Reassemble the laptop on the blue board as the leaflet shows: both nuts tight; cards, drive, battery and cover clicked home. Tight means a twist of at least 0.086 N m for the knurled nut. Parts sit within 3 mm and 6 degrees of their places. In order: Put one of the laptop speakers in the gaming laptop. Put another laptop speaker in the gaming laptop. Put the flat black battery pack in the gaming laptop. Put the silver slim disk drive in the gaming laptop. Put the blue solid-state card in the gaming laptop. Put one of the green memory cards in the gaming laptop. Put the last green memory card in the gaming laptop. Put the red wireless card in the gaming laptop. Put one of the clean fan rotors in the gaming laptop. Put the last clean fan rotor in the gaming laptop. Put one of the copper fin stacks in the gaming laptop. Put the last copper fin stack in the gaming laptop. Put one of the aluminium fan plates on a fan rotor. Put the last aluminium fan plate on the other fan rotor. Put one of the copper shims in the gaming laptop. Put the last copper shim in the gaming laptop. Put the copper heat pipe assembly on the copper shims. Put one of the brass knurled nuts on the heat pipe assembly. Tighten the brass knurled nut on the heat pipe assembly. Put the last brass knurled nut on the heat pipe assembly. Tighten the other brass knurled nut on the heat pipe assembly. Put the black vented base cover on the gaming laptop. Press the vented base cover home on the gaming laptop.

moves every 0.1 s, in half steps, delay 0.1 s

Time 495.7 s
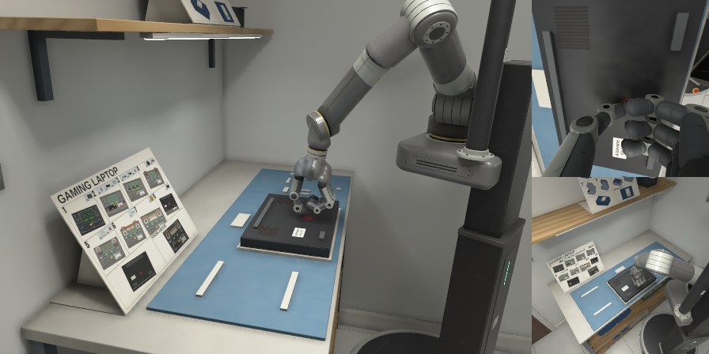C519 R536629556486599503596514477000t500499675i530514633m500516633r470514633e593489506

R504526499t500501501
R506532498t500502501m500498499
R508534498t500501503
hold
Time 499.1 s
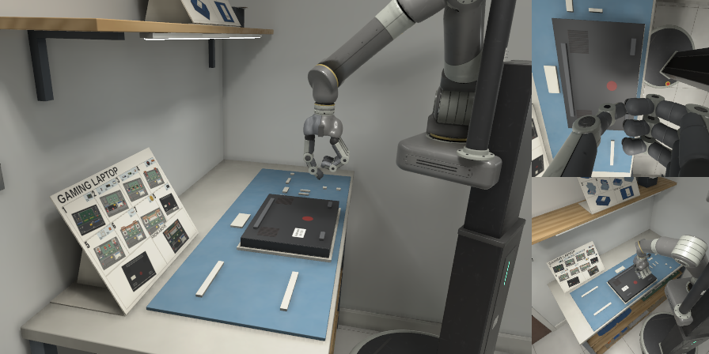C519 R546596554500600500597500477007t500489681i530519647m500519648r470519647e615467515

R500500500t500423497i500568531m500568531r500568531
Rt500439490i500550511m500550511r500550511
Ri500523500m500523500r500523500
Rt500483494i500511498m500511498r500511498
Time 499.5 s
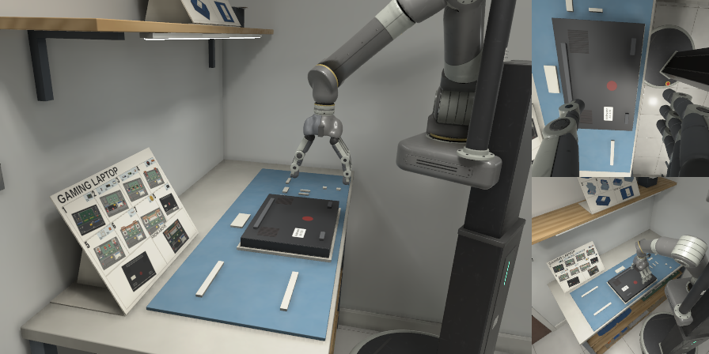C519 R546596554500600500597500477151t500411677i530585679m500585679r470585679e615467515

Rm500506499
hold
hold
hold
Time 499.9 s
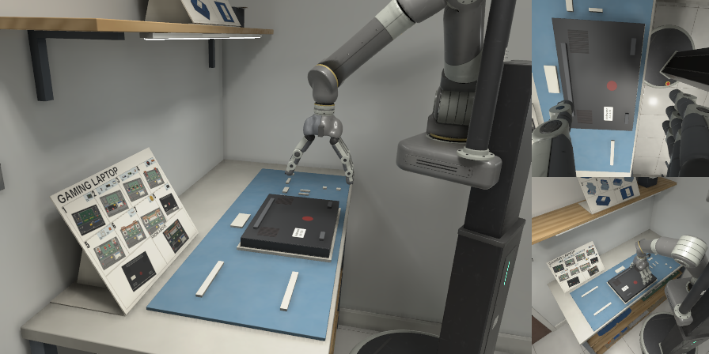C519 R546596554500600500597500477153t500407676i530590678m500591678r470590678e615467515

hold
hold
hold
hold
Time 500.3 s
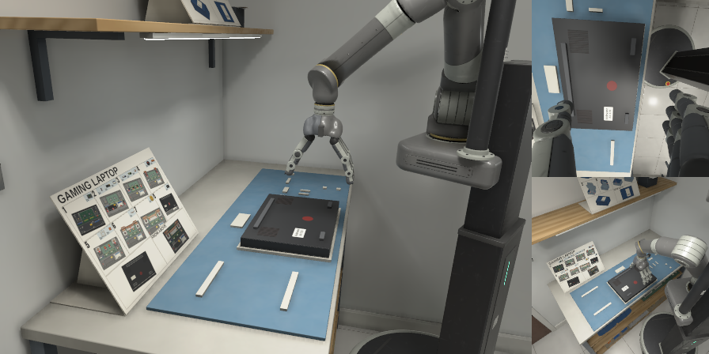C519 R546596554500600500597500477153t500407676i530590678m500591678r470590678e615467515

hold
hold
hold
hold
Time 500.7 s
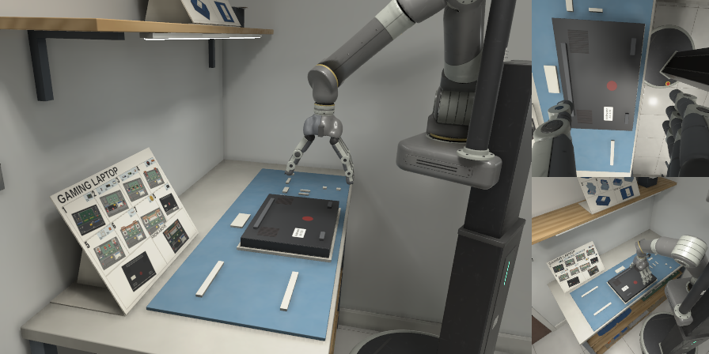C519 R546596554500600500597500477153t500407676i530590678m500591678r470590678e615467515

done
